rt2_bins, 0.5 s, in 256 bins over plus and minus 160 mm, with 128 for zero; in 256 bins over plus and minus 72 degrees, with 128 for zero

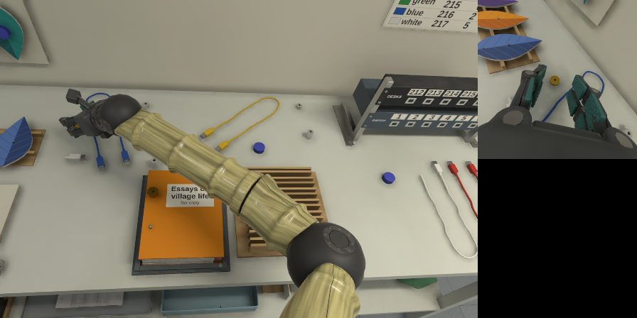R 568 554 866, -3 79 -61, 100 4 0, 50. Camera 306 -67 1522, 53 29 -80, 60 -79 11

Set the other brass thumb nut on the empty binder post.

0 127 147 113 127 128 128 152
